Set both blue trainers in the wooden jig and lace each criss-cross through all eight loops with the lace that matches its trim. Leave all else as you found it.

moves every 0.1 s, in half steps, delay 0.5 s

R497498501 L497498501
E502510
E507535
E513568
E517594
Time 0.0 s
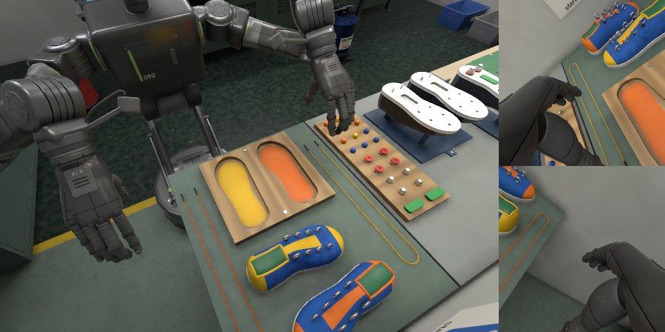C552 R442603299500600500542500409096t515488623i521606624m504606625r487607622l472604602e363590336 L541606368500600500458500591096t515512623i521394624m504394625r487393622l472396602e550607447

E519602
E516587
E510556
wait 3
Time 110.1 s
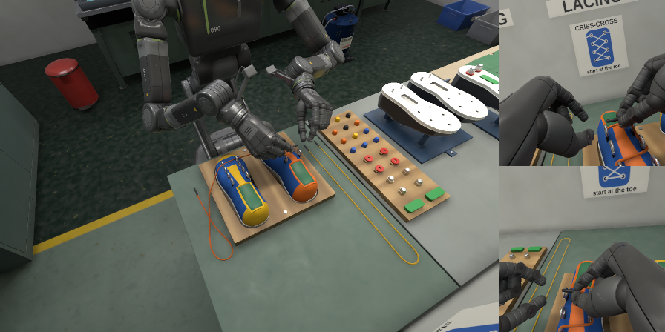C552 R521622356569572507527484405000t515539625i516554626m507544565r490541559l478540553e424635405 L535621365490566426452562562004t515467624i516439625m506457574r490459564l479461559e571631477

R504518500
R507508504
R508502506
R510502507
R512502508
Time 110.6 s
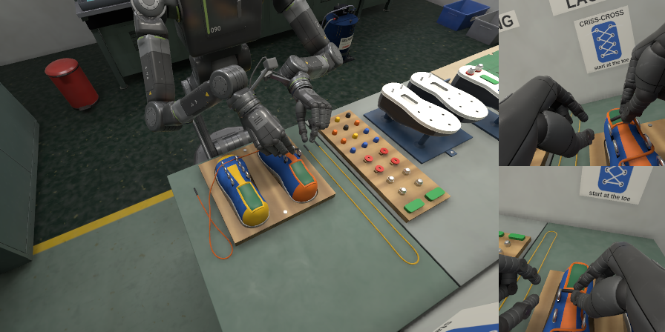C552 R522622355554584498527481406000t515539625i516554626m507544565r490541559l478540553e428632402 L536622365494568427451562561003t515467624i516440625m506457574r490459566l479461559e570631476

R514502507
R511500505
R507500504
R503498504
hold
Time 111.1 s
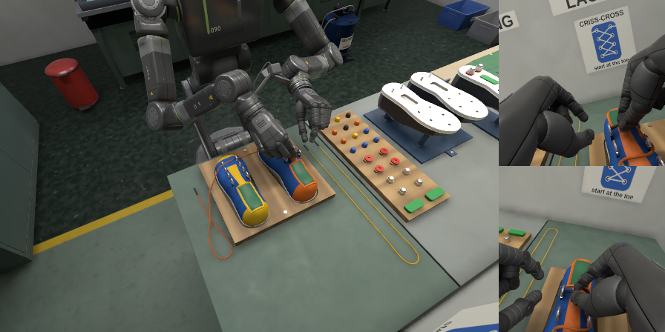C552 R524625355553585497527480406000t515539625i516554626m507544565r490541559l478540553e429632403 L536621365494568427451562561003t515467624i516440625m506457574r490459566l479461559e570631476

hold
L500500500504502504500
L502500496510504512500
L501502494516508517500
L498504490521512522500
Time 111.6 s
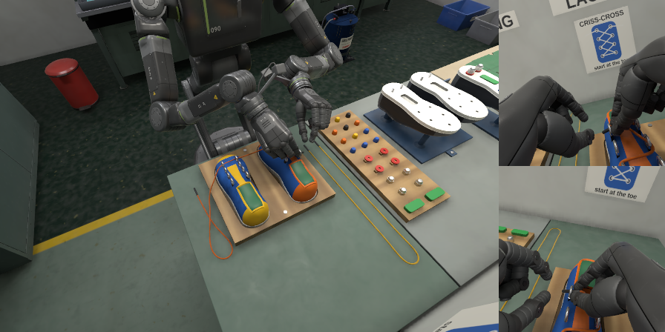C552 R526626356553585497527480406000t515539624i516554626m507544565r490541559l478540553e431633403 L536621365494568427451562561003t515467624i516440625m506457574r490459566l479461559e570631476

L499506488523516525500
L499506488524516528500
L499506488524514528500e522466484
L496506489523514525500
L499506488523514525500
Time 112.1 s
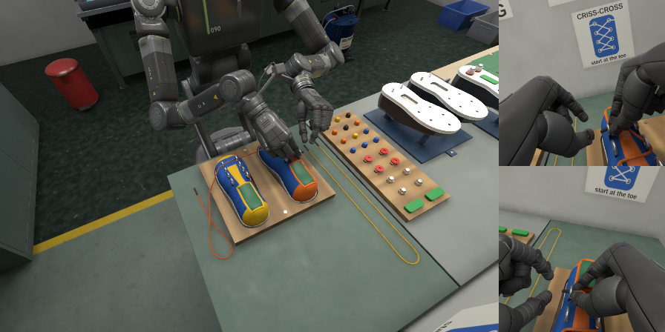C552 R527626356553585497527480406000t515539624i516554626m507544565r490541559l478540553e431633403 L535623364485573433449553568003t515467624i516440625m506457574r490459566l479461559e572628474

L498508490521514524500
L496508489516510517500
L494510490509506509500
L493508492
L496504496
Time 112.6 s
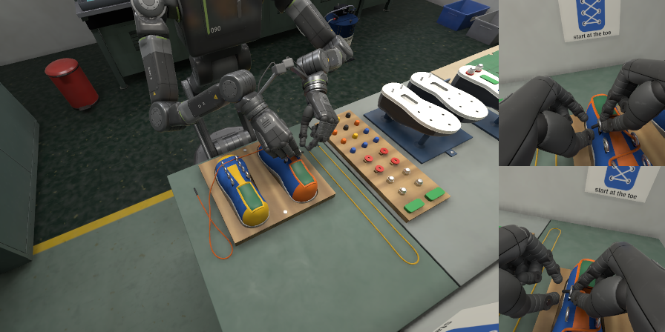C552 R527626356553585497527480406000t514539624i516554626m507544565r490541559l478540553e431633403 L534625361460578452450525583003t515467624i516440625m506457574r490459566l479461559e576620470

L496500498
hold
hold
hold
Lt500496500i500505500
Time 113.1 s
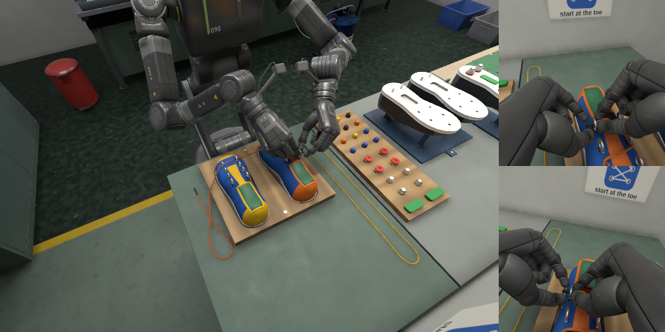C552 R527626356553585497527480406000t514539624i516554626m507544565r490541559l478540553e431633403 L533628358449578463453511588003t515467624i516440625m506457574r490459566l479461559e576619467

hold
Lt500496500i500505500
Lt501495500i501506500
hold
Lt501498499i501503499
Lt501494497i501506497m500500498r500500498l500499498
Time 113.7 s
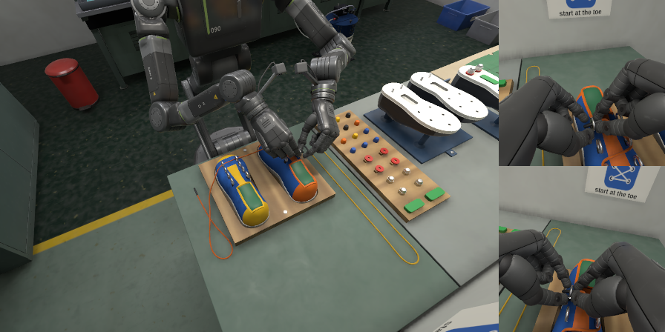C552 R527626356553585497527480406000t514539624i516554626m507544565r490541559l478540553e431633403 L533628358449578463453511588000t515464624i516443626m506457574r490459566l479461559e576619467

Lm500500497r500500497l501500497
Lt501493498i501507498m500500497r500500497l501500497
Lt500495499i500505499m500500497r500500497l501500498
Li501505499m500500497r500499498
Ll500499499
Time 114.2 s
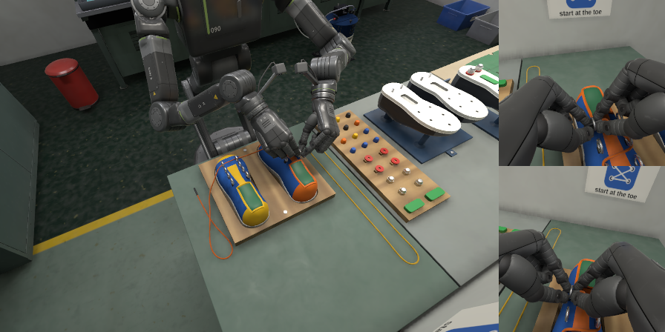C552 R527626356553585497527480406000t514539624i516554626m507544565r490541559l478540553e431633403 L533628358449578463453511588000t515463624i517446626m506457574r490459565l478461559e576619467

hold
hold
R499498502501500498500t501507498i501493497m500500501r500501500l500501500
Rt501502499i500498498m500500504r500500502l501500502
R499496502t501497500i500504499m500500506r501497504l500499503
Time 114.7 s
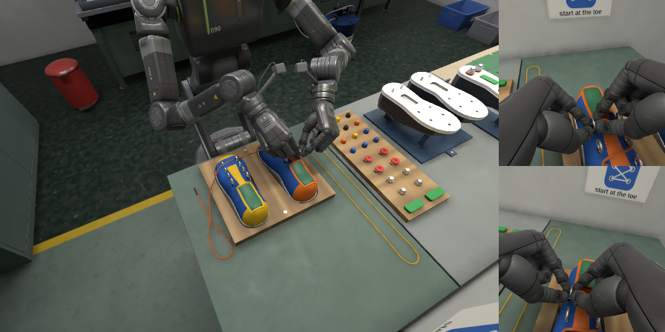C552 R527626356553585497527480406000t514539624i516554626m507544565r490541559l478540553e431633403 L533628358449578463453511588000t515463624i517447626m506457569r490459561l479460555e576619467

R496492503t501495500i500506500r500499506 L499498502
R488482501t501494500i499506500m499501503l500500502
R479474501i499503500m499500502r500501503 L501498503498498495500
R478472500t500499500m500500502l500500502 L502496505498492481500
R481476502 L504496509497488470500
R482478504m500500501l500500502 L510496512496488464500
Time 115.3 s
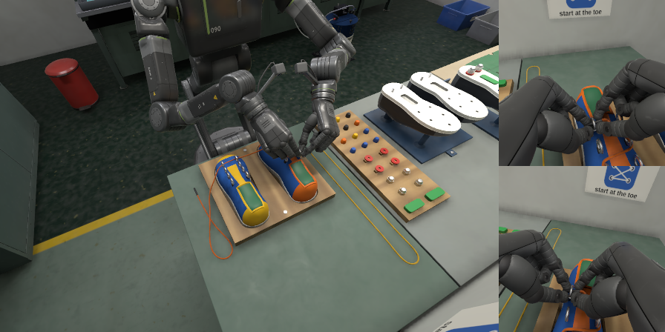C552 R526625356554584498527480406000t514536624i516557625m507544571r490539563l478539556e431633403 L533628358449578463453511588000t515462624i517447626m506457568r490459561l479460555e576619467

R479478512l501500501 L518496513496488464500
R470468519 L524490514502494470500
R463464524499500502500l501499501 L532486512507502477500
R470468519 L536480509513510478500t502494499
R482480513 L536480505517514475500e526448488
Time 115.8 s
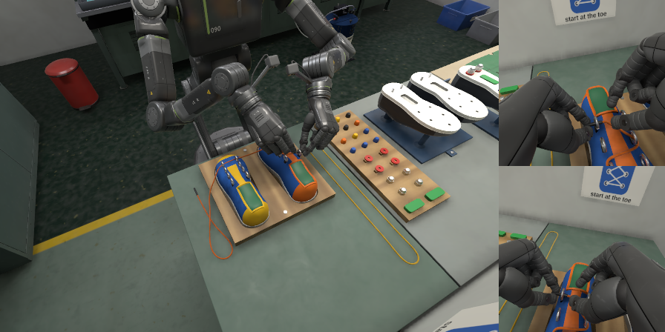C552 R522620356554584498527480406004t515533624i516560625m506544574r490540566l478540559e429631401 L535628359466584458450521584000t514462624i517447626m506457568r490459561l479460555e575619466

R492492507 L533476501519516471500
R496496503 L535476502517516471500
L537474498514516476500
L540476496511516483500
L545474491506516487500
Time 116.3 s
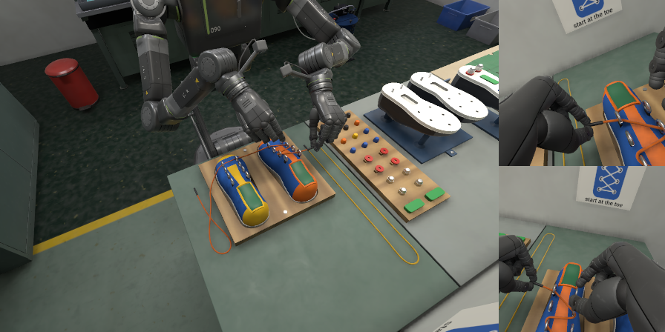C552 R515613360553584497527480406004t515533624i516560625m506544574r490540566l479539560e425630400 L543625362486593465459527587000t515462625i517447626m506457568r490459561l479460555e579611465

L547476490502516492500
L547476488500514496500
L547476486499514497500
L545478487500514496500
L547478488500514496500
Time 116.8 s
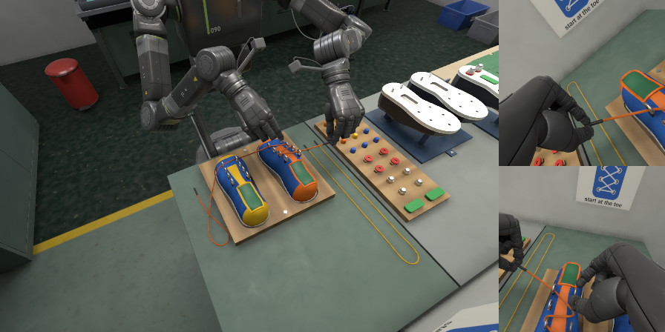C552 R515613361553585497527480406004t515533624i516560625m506544574r490540566l479539560e425630400 L553620361500597477477522595000t516462625i517446626m506457568r490459561l479460555e583601463

L545478487500514496500
L545478487499514497500
L542478488499514497500
L544478488500514496500
L542478488498514495500
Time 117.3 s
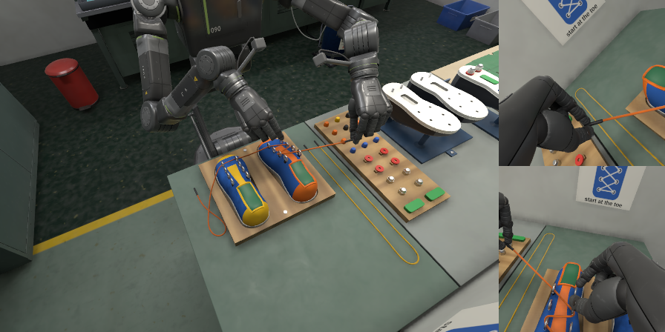C552 R515613361553585497527480406004t515533624i516560625m506544574r490540566l479539560e425630400 L565615357501597477490523597000t516462625i517446626m506457568r490459561l479460555e586596464

L539478488497512496500
L529484492499510497500
L518488496
L507494499
hold
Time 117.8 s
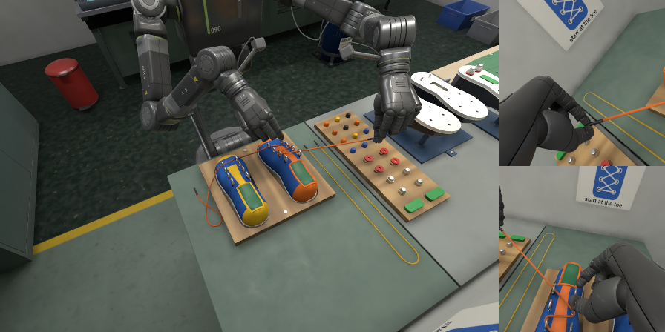C552 R515613361553585497527480406004t515533624i516560625m506544574r490540566l479539560e425630400 L577610353501597477503523597000t516462625i517446626m506457568r490459561l479460555e586591462

hold
L491498500502498501500
L479498494502494505500
L453498483505488512500
L431498472508482520500e470488462
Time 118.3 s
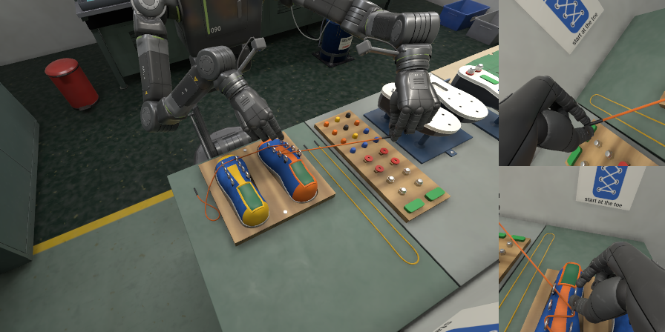C552 R515613361553585497527480406004t515533624i516560625m506544574r490540566l479539560e425630400 L581608352501597477507523597000t516462625i517446626m506457568r490459561l479460555e585589461

R496498503 L416500467511476523500
R494502508496504498500 L414508466511474523500
R479516528487512495500 L412534467511474523500
R463530551475518492500e450548551 L420558469509476522500
R448542572464526486500e421558572 L439574478506482519500
R441548582458530481500e413564597 L462576487504488511500
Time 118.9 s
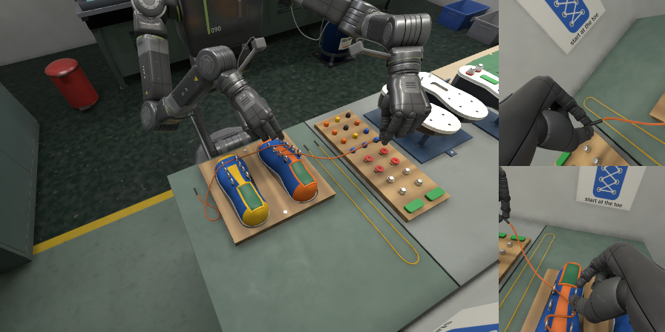C552 R515613361553585497527480406004t515533624i516560625m506544574r490540566l479539560e425630400 L571608348493598481496519598000t516462625i517446626m506457568r490459561l479460555e580588454

R442548585460530478500e417564621 L480574495502494505500
R443548583462528474500e419556638 L490572497
R443548577463526472500e424540643 L500566500
R443552577465524471500e425522639 L501564503
R443554577466522470500e431504624 L499556502
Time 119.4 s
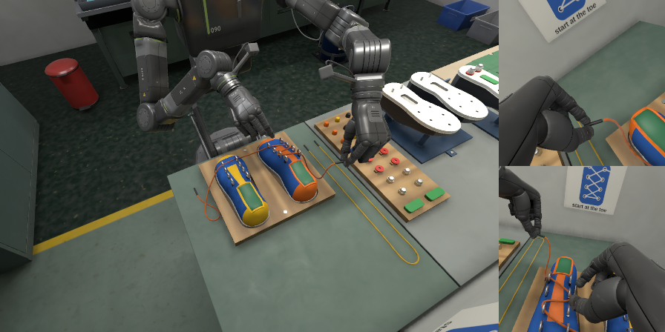C552 R507619370557578473511461409004t515533624i516560625m506544574r490540566l479539560e411641414 L552620340478597486474508596000t516462625i517446626m506457568r490459561l479460555e569594447

R449548575471518470500e443492596 L499544502t500497499i500503499
R461538559479510478500 L499526502t500499500i500501500
R476522535488506487500 L500508500t500501500i500499500
R488512514 Lt500502500i500499500
L502496501t500502500i500498500
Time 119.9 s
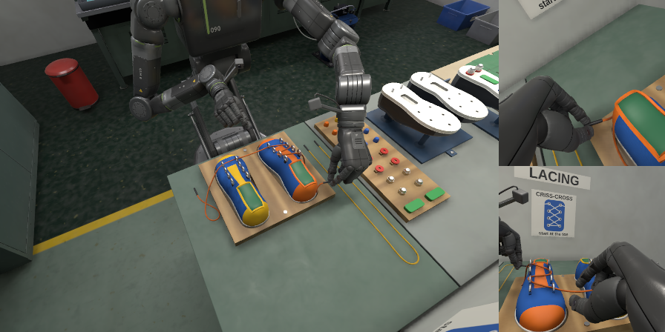C552 R492631389561549438479435427004t515533624i516560625m506544574r490540566l479539560e392650449 L550638340477596487472507596000t516462625i517446626m506457568r490459561l479460555e566601447

L501492503t501502500i500495500
L501478503t500504499i498487500m500500502r500500502l500500501
L499448502i498485500m500500504r500501503l500501502
L500416500t500501499i499495498m500500504r500501503l500501503
L500394500t500499500i500502499r500500502
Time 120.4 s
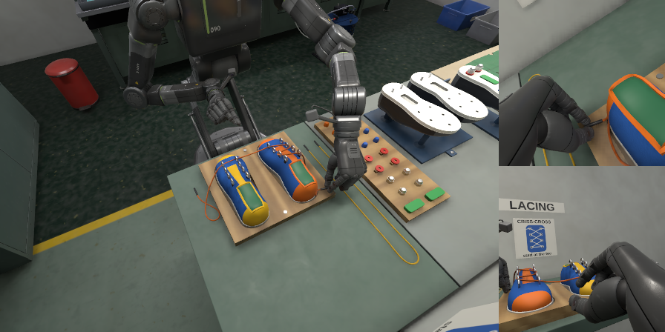C552 R485637399562532428464430438004t515533624i516560625m506544574r490540566l479539560e386648457 L550643339477596486473507596000t515465625i517447626m506457568r490459561l479460555e566603447

L498390504500502500500m500500502r500500502l500500502e512444490
L491396509500506500500
L478416518499518497500t500499500
R501498503 L455442531498538495500r500500501
L435466544497556492500t500496500i500504500
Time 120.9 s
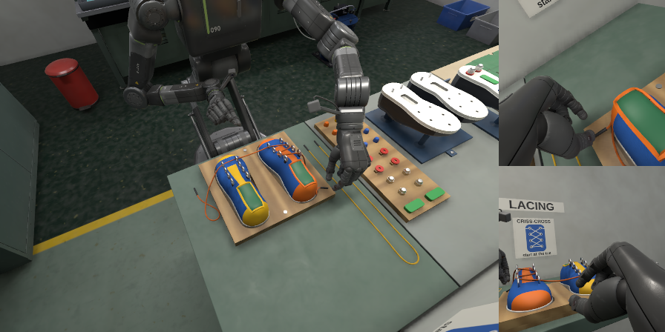C552 R485637399562532428464430438004t515533624i516560625m506544574r490540566l479539560e386648457 L550632339477596486472507596006t515468624i515437625m506457572r490460564l478461558e567597446

L423484551498566490500t500497499i500503499l501500500
L419494553498568490500t500499500i500501500
L417498554499570488500t500499500i500501500
L417500554502570487500t500495499i501505499m500500498r500500498l500500499
L414500555502570487500t499498500i500502500m500500501r500501500l500500501
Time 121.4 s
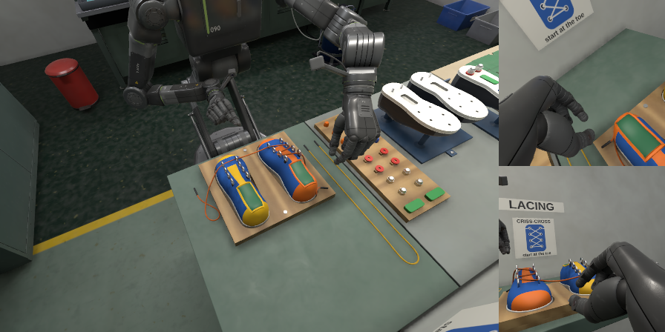C552 R485637399562532428464430438004t515533624i516560625m506544574r490540566l479539560e386648457 L543611344478597489491509599003t515467624i516440625m506457574r490460566l478461559e571590446

L419504553504566488500t499497501i500503501m500500501l500500501
L430520545504558488500t500498501i500502501r500500501e475498483
L446530536504546491500t500496500i500505500
L470530521503526495500t501496499i501505499
L488522510501510498500t501493497i502508497m500500497r500500497l500500498
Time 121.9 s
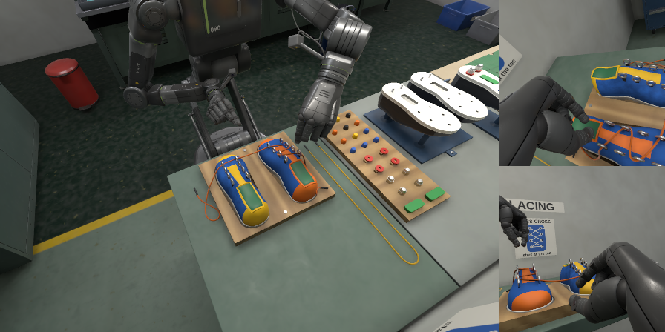C552 R485637399562532428464430438004t515533624i516560625m506544574r490540566l479539560e386648457 L523610358485599500549507587000t515462624i516445625m506457573r490460565l479461559e568591445

Lt500494498i501507498l501500497
L502502501i500505498m500500497r500500497
Lt500495499m500500497r500500497l500500497
Lr500499498
Lt501496499i500499500m500500499r500499500l500499500
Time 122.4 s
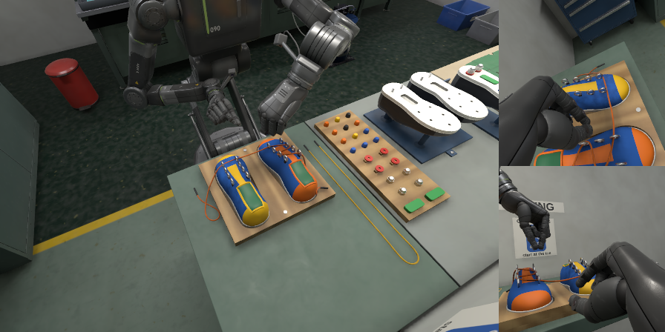C552 R485637399562532428464430438004t515533624i516560625m506544574r490540566l479539560e386648457 L510616366495600507579500561000t515459625i517448626m506457574r490460566l479461560e564592442

L501498503t501497499m500500502r500500502l500500502
Li500498501m500500503r500500503l500500503
R500500500 Lm500500504r500500503
Lt500495499i500501500
Lt501493498i501505498m500500499r499500499l500500499
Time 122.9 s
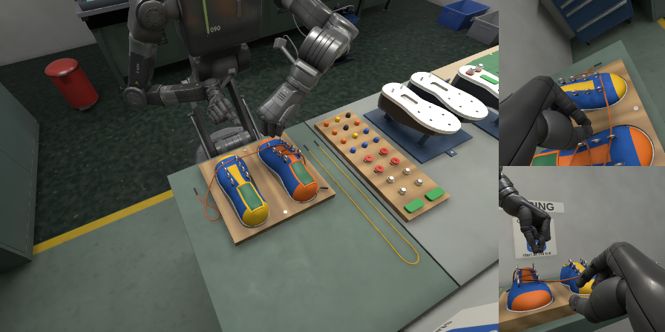C552 R485637399562532428464430438004t515533624i516560625m506544574r490540566l479539560e386648457 L510617366495600507579500561000t515461625i517450625m506457569r491459562l479460556e564593443

Lm500500497r499500497l500500498
Lm500500497r500500497l501500498
Lm500500497r500499498l501499498
Lt500495498i500505498r500499498 B500495500
B500484499
Li501504499 B500471499
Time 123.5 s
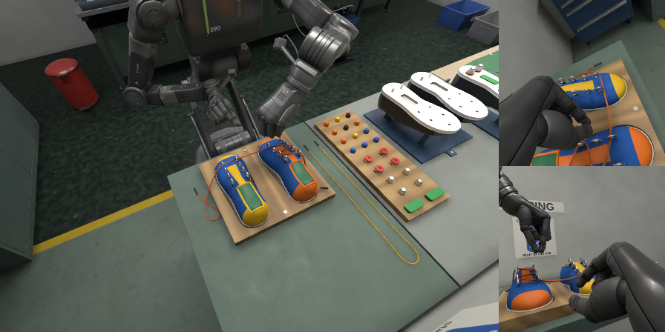C552 R485637399562532428464430438004t515533624i516560625m506544574r490540566l479539560e386648457 L510617367495600507579500561000t515459624i517448626m506457572r490460564l478461558e564593443

B500459498
B500449498
Lt501496499 B500442498
B499439498
B499438498
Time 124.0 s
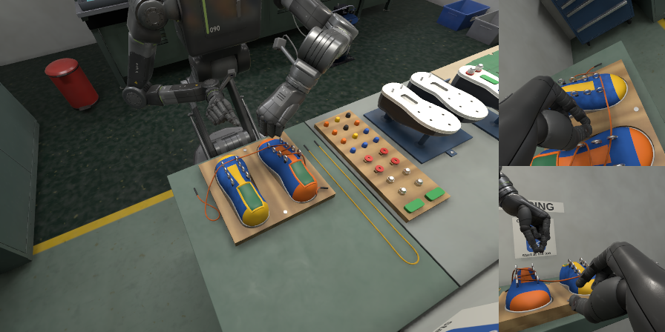C552 R482637397562532428465430438004t515533624i516560625m506544574r490540566l479539560e381648454 L507617365494600506579501561000t514459624i517448625m506457569r490459561l479460555e558593440

B500441497
B500448498
B500457498
B500467499
Lt500496498 B500480499
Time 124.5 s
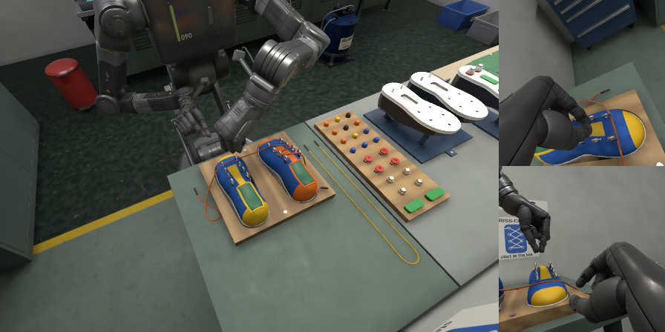C552 R455637384561532428464430438004t515533624i516560625m506544574r490540566l479539560e354648442 L480617352495600507580500561000t515459624i517448626m506457569r490459561l479460555e532593426

hold
hold
Li500503499
hold
Li501503499
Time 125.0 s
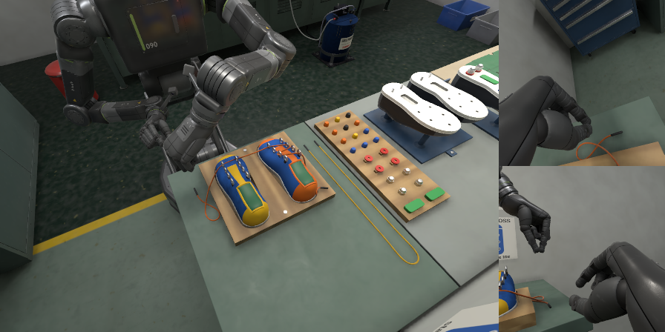C552 R433637374561532428463430438004t515533624i516560625m506544574r490540566l479539560e336648433 L458617341495600507580500560000t515459624i517448626m506457569r490459561l479460555e513593417

hold
hold
Lt500497499
hold
hold
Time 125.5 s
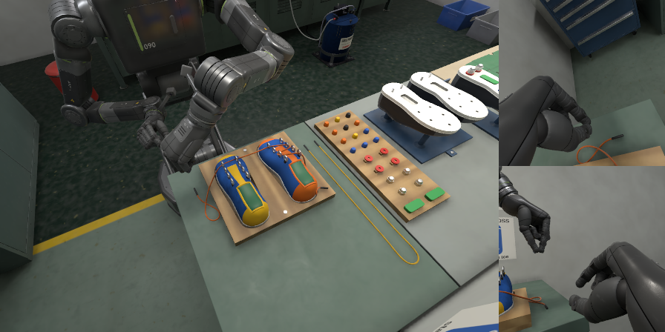C552 R433637374561532427464430439004t515533624i516560625m506544574r490540566l479539560e335648433 L458617342494600507580500560000t514459624i517448626m506457569r490459561l479460555e513593417

R502506501501502503500 L500506500
R504518502504506506500 L500520500
R506538501507512512500 L502550501
R508550502509516518500 L502576501500498500500
R508544502506514514500 L503592499
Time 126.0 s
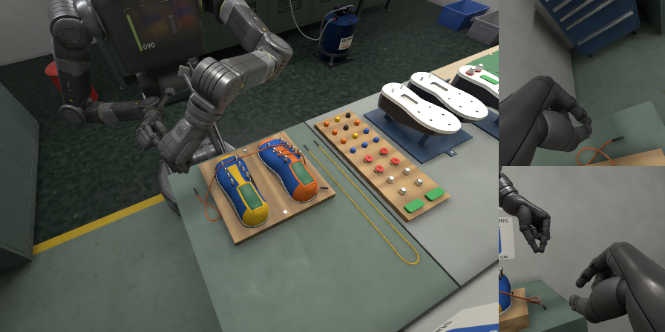C552 R433637374561532427463430439004t515533624i516560625m506544574r490540566l479539560e335648433 L457617341495600507580500560000t514459624i518448626m506457569r490459561l479460555e513593416

R506528501505510509500 L503588499
L500566500
R500502500 L499538502
L500512500
hold
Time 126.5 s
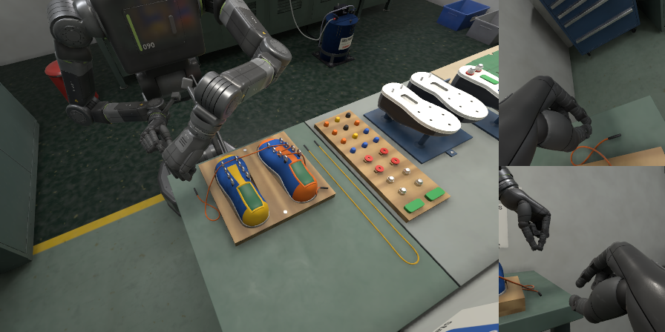C552 R434646374551541424465430438004t515533624i516560625m506544574r490540566l479539560e341651438 L457629341495600507580500561000t514459624i518448626m506457569r490459561l479460555e512600418

hold
hold
hold
L500500500
L502506501500498500500
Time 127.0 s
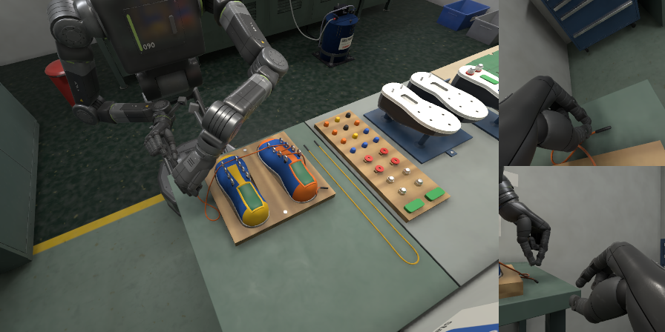C552 R434649373548543424464430438004t515533624i516560625m506544574r490540566l479539560e342651439 L458641341495600507579500561000t514459624i518448626m506457569r490459561l479460555e511605420

L502516501
L502526501500498500500
L500530500500498500500
L499530502
L499520502
L502512501
hold
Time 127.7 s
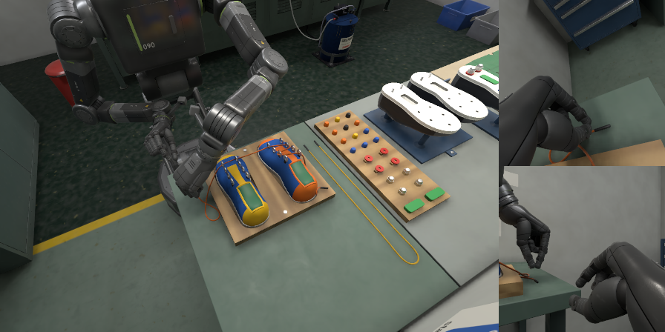C552 R434649373548543424464430438004t515533624i516560625m506544574r490540566l479539560e342651439 L458644341495600507579500562000t514459624i518448626m506457569r490459561l479460555e510607420

hold
hold
L499498502
hold
L499500502
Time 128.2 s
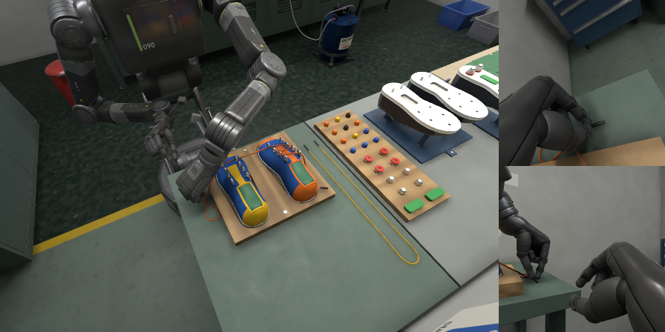C552 R434649373548543424464430438004t515533624i516560625m506544574r490540566l479539560e342651439 L458649340495600507578500562000t514459624i518448626m506457569r490459561l479460555e510609421

L500502500
Li500503499
L501502503t501494498i500507497m500499499r500500499l500500499
L501502503500498500500m500499498r500499498l500500498
L498502508500488500500t501493499m500499498
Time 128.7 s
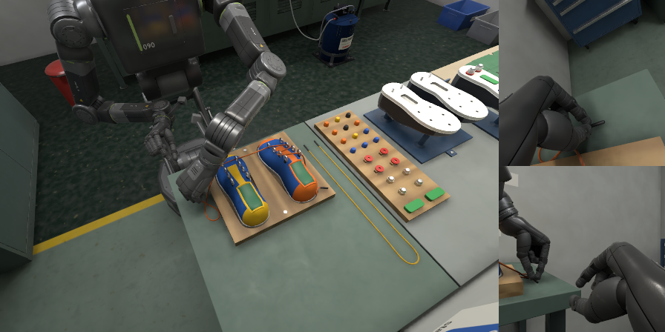C552 R434649373548543424464430438004t515533624i516560625m506544574r490540566l479539560e342651439 L458649341495600507578500562000t514458623i518448626m506457569r490459561l479460555e510609421

L496502513500478500500i501508498m500500498r500499498
L490502524500468500500
L488502530500462500500
L483504534500460500500t503493498i501508497
L484502532500460500500
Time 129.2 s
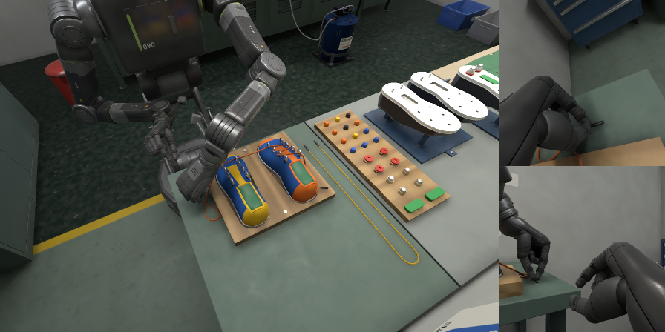C552 R434649373548543424464430438004t515533624i516560625m506544574r490540566l479539560e342651439 L458649341494600507577500564000t513457623i517449625m506456567r490458559l479459554e510610422

L483502534500460500500t503492498i500507497
L483502534502460501500
L484504532502460501500
L484504532501460498500
L483502534501460498500t505499500i499494502m500500502r500501502l500500502
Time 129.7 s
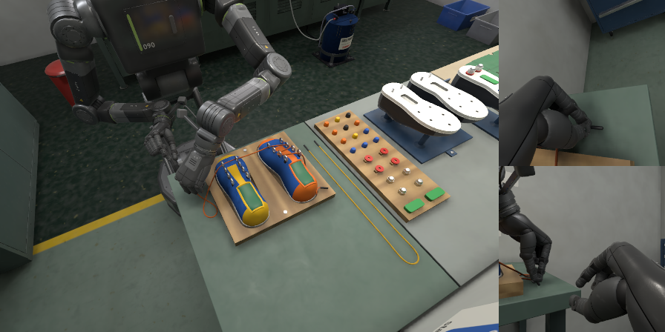C552 R434649373548543424464430438004t515533624i516560625m506544574r490540566l479539560e342651439 L454649347493600504553500585000t512458624i518452625m506456566r490458558l479460553e515614428

L483502534500460500500t506499500m500501505r500502504l500501503
L484502532502460501500t507490498i501504498r500501504l500501503
L484502532500460500500m500500501r500500501l501500500
L484502532500460500500m500500498r500499498l501499498
L486502529500462500500t506491498m500500497
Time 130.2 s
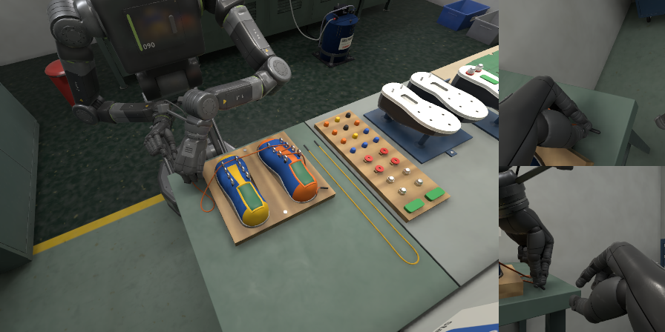C552 R434648374548543423464430438004t515533624i516560625m506544574r490540566l479539560e342651439 L450649355492600501521500598000t508458624i518454624m506456566r490458559l478460554e515620432

L490502522503470499500m500500497r500499497l500499498
L494502513503480499500t507499500i499495502m500499498r500500499l500500499
L497502505m500500502r500501502l500501502
L499502502500496500500t507490498i500505498
Lm500500501r499500500l501500500
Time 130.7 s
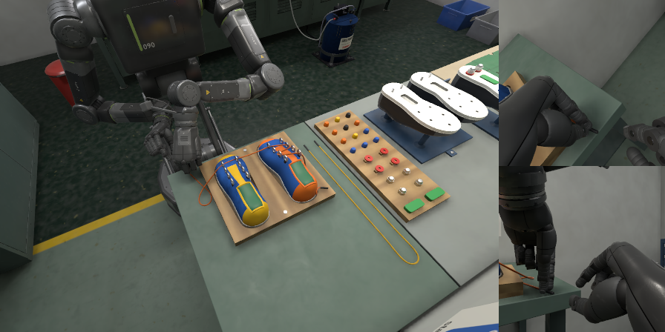C552 R434648374548543423464430438004t515533624i516560625m506544574r490540566l479539560e342651439 L447649363491600498487501599000t508458624i518454624m506457568r490459560l479460554e509626433

Lm500499498r499499498l500499498
Lt505500500i499496501
L500498500m500500502r500500502l500501502
L502492501m500501505r500501504l501501504
L502486501500502500500m500501505r500501505l501501504
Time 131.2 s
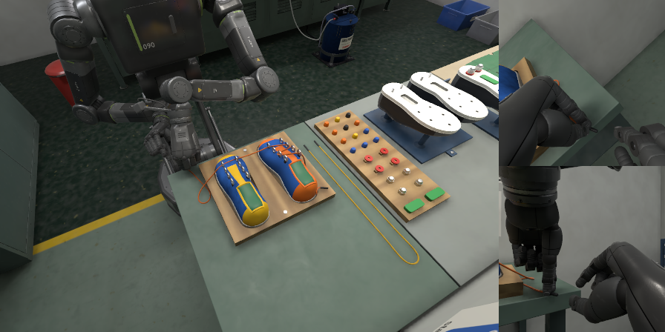C552 R434648374548543423464430438004t515533624i516560625m506544574r490540566l479539560e342651439 L446649364491600498478500598000t510456625i517454624m506457569r490459561l479460555e506627432

L502484501500508500500m500500504
L503486499500514500500r500500502l500500502
L505490498500522500500
L505494498500530500500r500500501
L505494498500534500500
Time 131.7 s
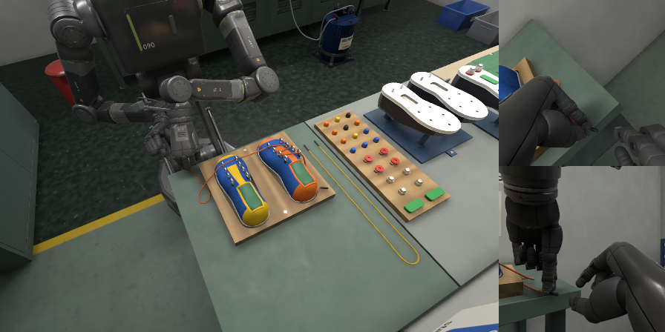C552 R434649373548543424464430438004t515533624i516560625m506544574r490540566l479539560e342651439 L446648364491600498478500598000t509459625i517453624m506457571r490459563l479461557e506626432

L505494498498536499500m500500501
L507494499499536497500
L507494499501534498500
L505494498500532500500t506498499i500495501
L505496498500530500500
